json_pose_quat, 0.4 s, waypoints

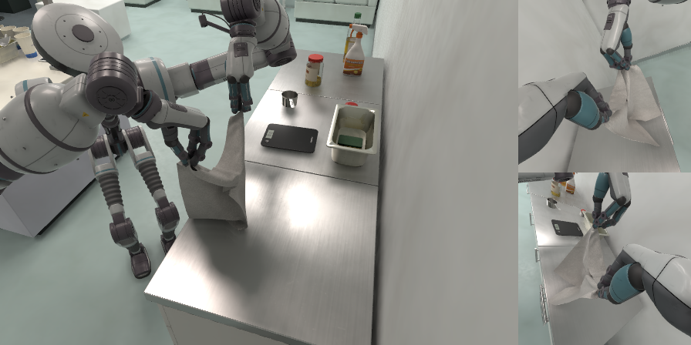R 707 139 325, 0 1 -100, 1 100 1, 0, tips 21 46 154, 30 60 154, 10 60 154. L 603 312 362, 0 -2 -100, -93 36 -1, 0, tips 20 -54 152, 31 -61 155, 3 -60 154. Camera 1319 -6 805, -67 36 -66, 47 88 0
{"right": {"position": [0.707, 0.139, 0.325], "rotation": [0.000, -0.007, -1.000, -0.005], "gripper": 0.000, "thumb": [0.021, 0.046, 0.154], "index": [0.030, 0.060, 0.154], "middle": [0.010, 0.060, 0.154]}, "left": {"position": [0.603, 0.312, 0.362], "rotation": [0.004, 0.564, -0.826, 0.007], "gripper": 0.000, "thumb": [0.020, -0.054, 0.152], "index": [0.031, -0.061, 0.155], "middle": [0.003, -0.060, 0.154]}}

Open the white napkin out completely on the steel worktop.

{"right": {"position": [0.680, 0.069, 0.380], "rotation": [0.002, 0.128, -0.992, -0.001], "thumb": [0.027, 0.085, 0.136], "index": [0.028, 0.036, 0.143], "middle": [0.007, 0.049, 0.148]}, "left": {"position": [0.521, 0.245, 0.386], "rotation": [0.004, 0.618, -0.786, 0.005], "thumb": [0.026, -0.086, 0.136], "index": [0.028, -0.037, 0.142], "middle": [0.007, -0.048, 0.148]}}
